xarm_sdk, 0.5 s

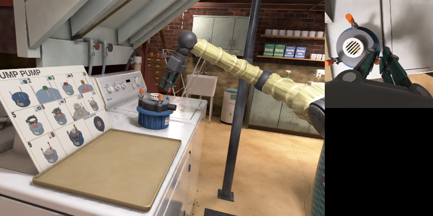R 617 -612 187, 34 -19 -92, -49 -87 0, 15. Camera 539 472 342, 8 -97 -24, -99 -10 7
arm.set_servo_cartesian([617.3, -611.8, 187.4, -179.8, -23.1, -29.3])
arm.set_gripper_position(113)

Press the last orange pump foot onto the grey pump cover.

arm.set_servo_cartesian([617.9, -613.2, 180.9, -179.8, -22.9, -29.3])
arm.set_gripper_position(49)
